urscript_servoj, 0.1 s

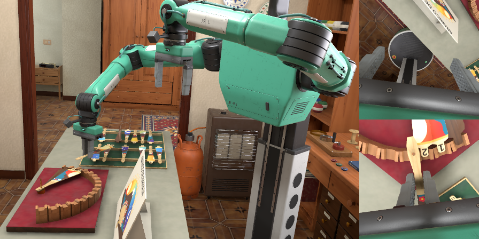R joints 68 69 -93 97 -101 68 11, 521 -454 107, 0 1 -100, 33 -95 -1, 15. L joints 106 17 -86 99 107 -97 84, 498 -8 460, 0 0 -100, 0 -100 0, 110. Torso joints 752. Base. Camera 1213 806 672, -65 -70 -27, -74 66 7
servoj([1.1925, 1.2078, -1.6219, 1.6971, -1.7542, 1.1824, 0.1947]) # right
rq_move(221) # right
servoj([1.8468, 0.2948, -1.4945, 1.7289, 1.8600, -1.6857, 1.4607]) # left
rq_move(0) # left
set_torso([0.752])
set_base([0.000, 0.000, 0.0000])

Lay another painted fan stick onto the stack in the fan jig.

servoj([1.2201, 1.0738, -1.6100, 1.5515, -1.7389, 1.2058, 0.2488]) # right
rq_move(255) # right
servoj([1.8456, 0.2952, -1.4950, 1.7305, 1.8594, -1.6845, 1.4615]) # left
set_torso([0.753])
set_base([0.000, 0.000, -0.0002])
